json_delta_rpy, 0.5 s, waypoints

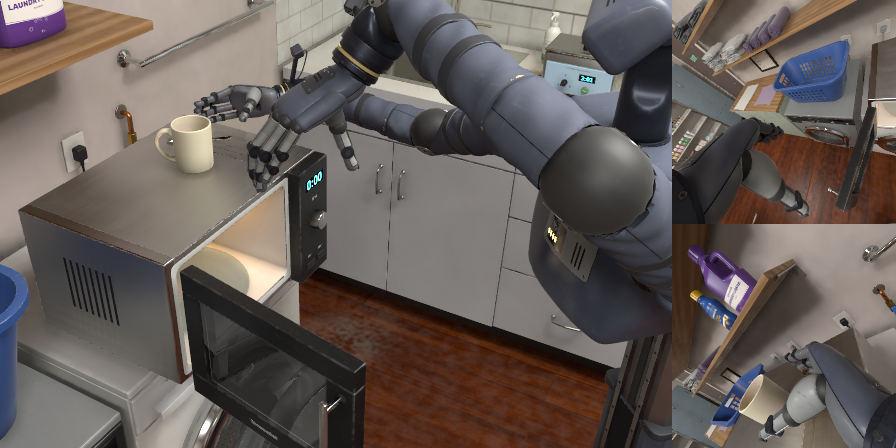R 527 -701 1225, 72 69 -5, 70 -72 0, 96, tips 15 -12 123, 21 101 126, 4 105 125, -12 102 123, -28 99 105. L 504 -16 1452, 0 0 -100, -100 0 0, 96, tips 15 12 123, 21 -106 124, 4 -106 125, -13 -107 122, -28 -104 102. Camera 691 803 1913, -22 -81 -54, -96 26 1

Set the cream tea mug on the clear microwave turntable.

{"right": {"position": {"x": 27.1, "y": 23.6, "z": -5.0}, "grip": 0.98, "thumb": {"thumb_x": 0.0, "thumb_y": 4.7, "thumb_z": 1.2}, "index": {"index_x": 0.0, "index_y": 0.4, "index_z": -0.8}, "middle": {"middle_x": -0.1, "middle_y": -3.2, "middle_z": 0.1}, "ring": {"ring_x": 0.1, "ring_y": -0.4, "ring_z": -0.8}, "little": {"little_x": 0.3, "little_y": 3.7, "little_z": -1.1}}, "left": {"position": {"x": -0.3, "y": 0.2, "z": 0.3}, "rotation": {"roll": -0.1, "pitch": 0.0, "yaw": 0.0}}}
